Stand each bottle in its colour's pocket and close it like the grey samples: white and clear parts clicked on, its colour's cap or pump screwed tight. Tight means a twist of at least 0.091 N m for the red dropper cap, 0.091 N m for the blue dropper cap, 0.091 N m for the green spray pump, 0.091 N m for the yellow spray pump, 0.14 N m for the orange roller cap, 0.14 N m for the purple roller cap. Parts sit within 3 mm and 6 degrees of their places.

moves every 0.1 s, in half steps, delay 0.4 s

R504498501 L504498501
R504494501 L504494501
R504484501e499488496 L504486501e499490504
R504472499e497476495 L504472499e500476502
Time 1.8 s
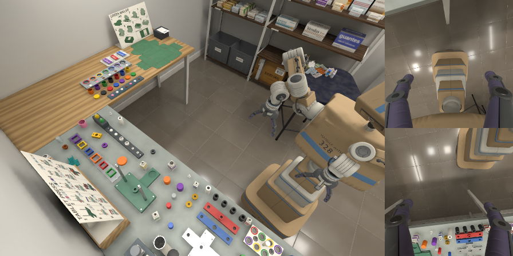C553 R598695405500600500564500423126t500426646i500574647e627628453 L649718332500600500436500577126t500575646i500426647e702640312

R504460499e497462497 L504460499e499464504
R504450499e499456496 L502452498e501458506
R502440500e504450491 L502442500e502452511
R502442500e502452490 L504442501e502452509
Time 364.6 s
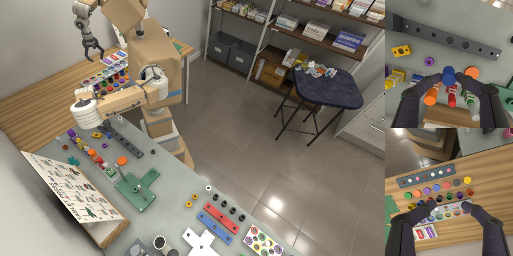C553 R349694542500600500416500445045t500469646i500530646e367616590 L388731414500600500593500464020t500518646i500482646e409638371

hold
hold
hold
hold
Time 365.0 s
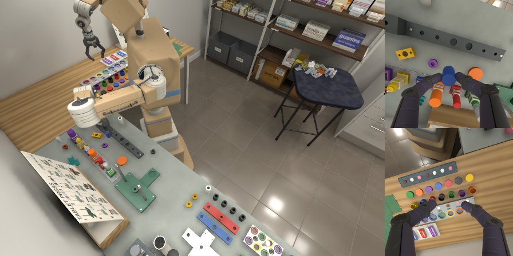C553 R350694544500600500416500446045t500469646i500530646e368616593 L387731415500600500593500463020t500518646i500482646e407638373

L473500490500494500500
L440502483500486500500
R502498500 L408504472500474500500
L388508461500466502500
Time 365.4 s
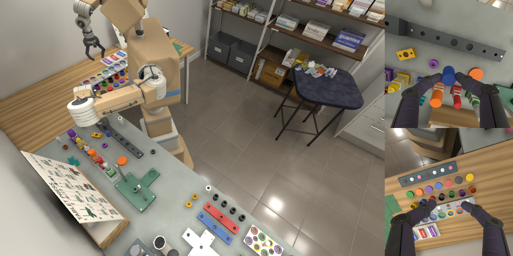C553 R349694544500600500416500446045t500469646i500530646e368616593 L387731416500600500593500463020t500518646i500482646e407638373

L383514454500462502500
L389520455500464502500
L415526465500472502500
L451530479499484504500
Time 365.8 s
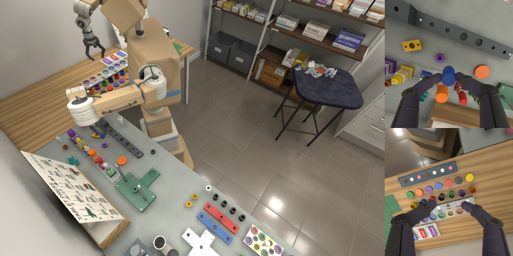C553 R349694544500600500416500446045t500469646i500530646e368616593 L376732413501600500596499472020t500518646i500482646e405639375

L480522489499492504500
hold
hold
hold
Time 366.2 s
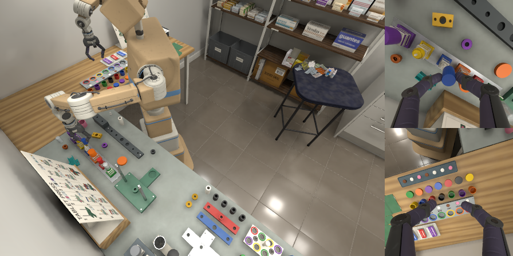C553 R349694544500600500416500446045t500469646i500530646e368616593 L354736405502600500600498496020t500518646i500482646e399644387

L506512501
L508526502
L510536502
L506534499
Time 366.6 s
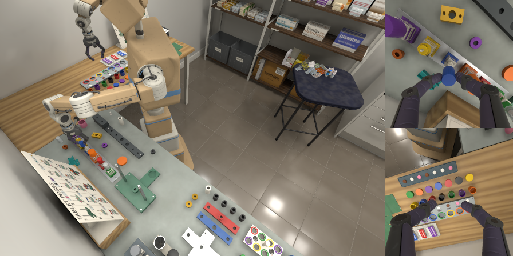C553 R350694544500600500416500446045t500469646i500530646e368616593 L351739403500600500600500499020t500518646i500482646e398646390

L504522499
hold
hold
L506504499
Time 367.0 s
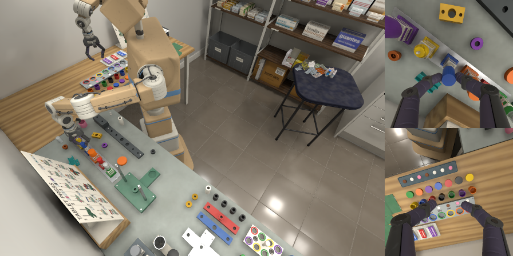C553 R349694544500600500416500446045t500469646i500530646e368616593 L351745404500600500600500499020t500518645i500482646e398651392

L506500499
L504484499e498486502
L502468498
L502460498
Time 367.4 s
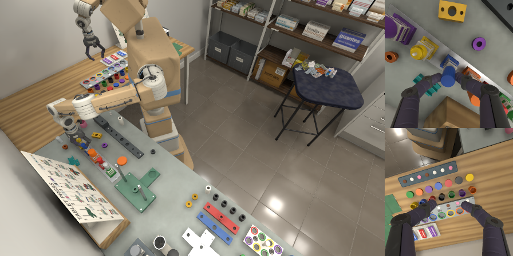C553 R350694544500600500416500446045t500469646i500530646e368616593 L351747404500600500600500499020t500518645i500481646e398651392

L504464499
L504478499
hold
hold
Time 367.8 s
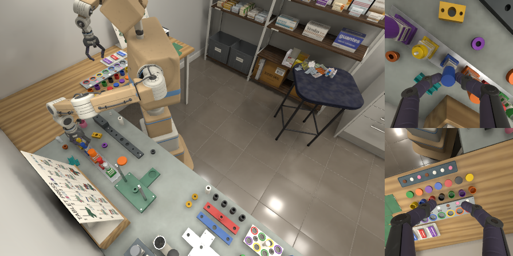C553 R349694544500600500416500446045t500469646i500530646e368616593 L351744404500600500600500499020t500518645i500481646e398649391

hold
L510510502497500505500
L511522505493500513500
L509532504494500511500
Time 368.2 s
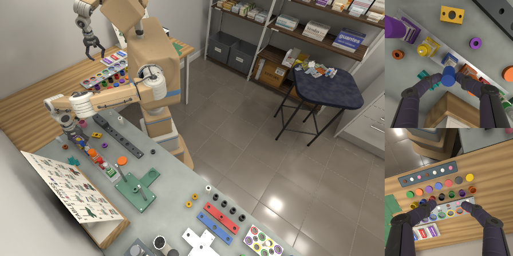C553 R349694544500600500416500446045t500469646i500530646e368616593 L351740404500600500600500499020t500518645i500481646e398646390

L506532501
L504522501
hold
hold
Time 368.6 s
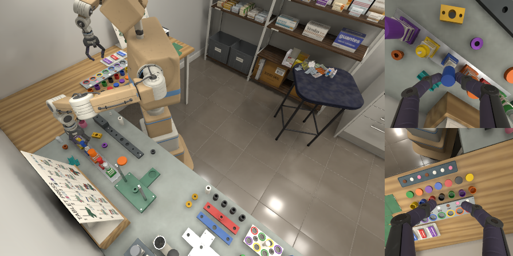C553 R349694544500600500416500446045t500469646i500530646e368616593 L351742404496600498600504499020t500518645i500481646e399647388

hold
Lt500496499i500508498
Lt500499500i500501500
Lt500502500i500498500
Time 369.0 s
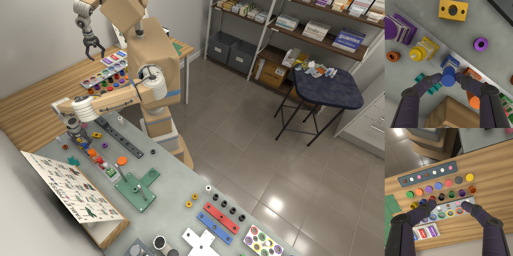C553 R349694544500600500416500446045t500469646i500530646e368616593 L352747405494600496600506499020t500518645i500481646e399650388

Lt500504500i500496500
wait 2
Lt500502500i500498500
Lt500502500
L503498497503500497500t500502500
L501500494506500491500
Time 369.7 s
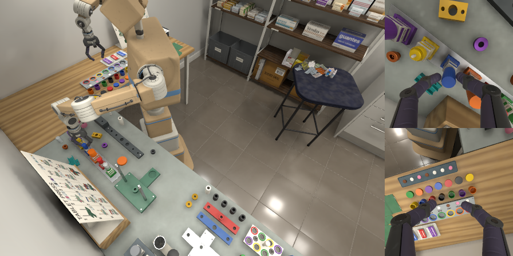C553 R349694544500600500416500446045t500469646i500530646e368616593 L352747405494600496600506499027t500522646i500478646e399650388

L499498496506500489500
hold
hold
hold
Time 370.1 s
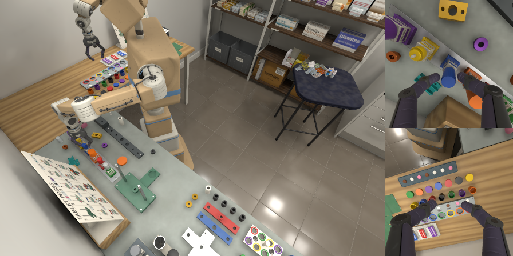C553 R349694544500600500416500446045t500469646i500530646e368616593 L352747404495600497600505499031t500524646i500476646e399650389

L504498499
L504498499t500496500i500505500
L507500497
hold
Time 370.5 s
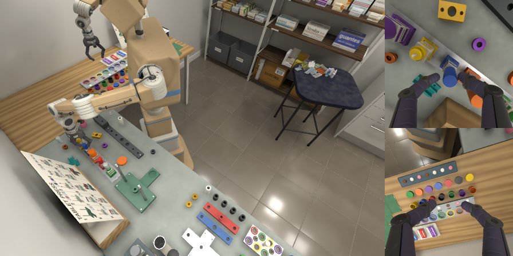C553 R349694544500600500416500446045t500469646i500530646e368616593 L351747404500600500600500499032t500524646i500476646e398651392

Lt500496500i500505500
L505498497500526500500t500496500i500505500
L505498497500572500500t500501500i500501500
L504498499500608500500t500494498i500511496
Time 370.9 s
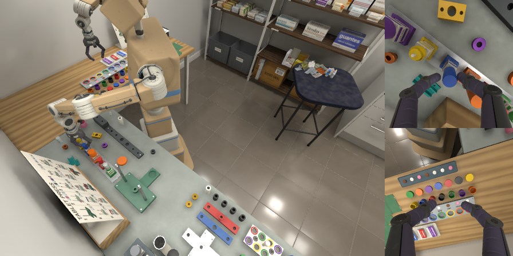C553 R349694544500600500416500446045t500469646i500530646e368616593 L351747404500600500600500499026t500522646i500479646e398651392

L504498499500620500500t500487494i500521490
L504498499502624500500t500480492i500528487e497492505
L504496499502622500500i500526488e497500503
L504496499500624500500i500526488e499504506
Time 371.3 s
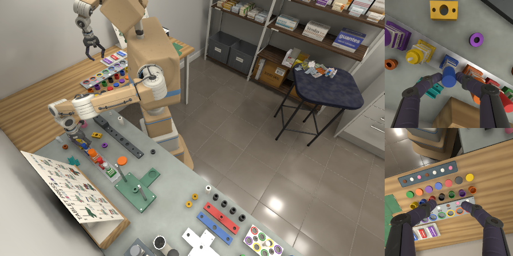C553 R349694544500600500416500446045t500469646i500530646e368616593 L352748404500600500595500468023t500520646i500481647e398650392

L504498499500624500500
L504498501500622500500e498504508
L504496501500624500500e499508506
L504498499500624500500
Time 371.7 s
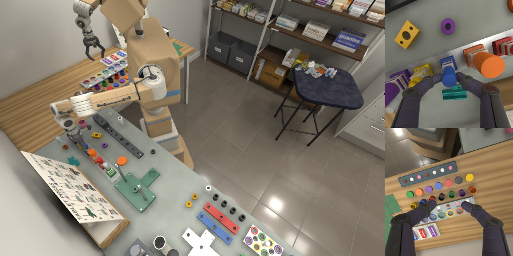C553 R349694544500600500416500446045t500469646i500530646e368616593 L352748404500600500546500411019t500518645i500483646e398648392

L504498499500626500500e498502508
L504498499500624500500e501506506
L504498499500624500500e501508504
L504496499500624500500e501504504
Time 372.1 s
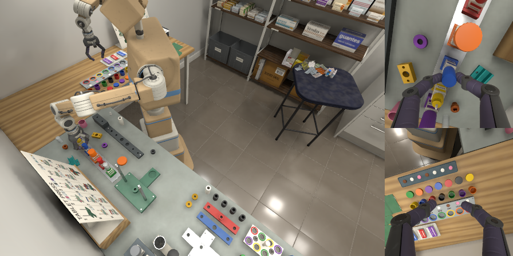C553 R349694544500600500416500446045t500469646i500530646e368616593 L352748404500600500463500407019t500518645i500483646e398648393

L504496499502622500500
L504498499502624500500e499502504
L504498499500626500500e499508506
L504498499500624500500e501508506
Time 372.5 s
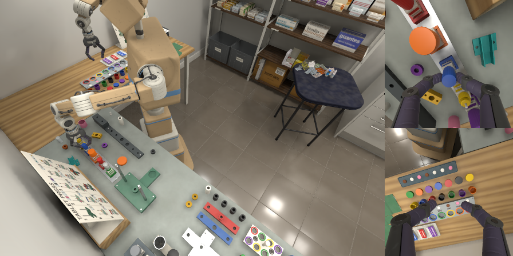C553 R349694544500600500416500446045t500469646i500530646e368616593 L352748404500600500405500470019t500518645i500483646e397648393

L504496499500624500500e501502506
L504498499500626500500e501502506
L504498499500624500500
L504496499500598500500t500491497i500514495
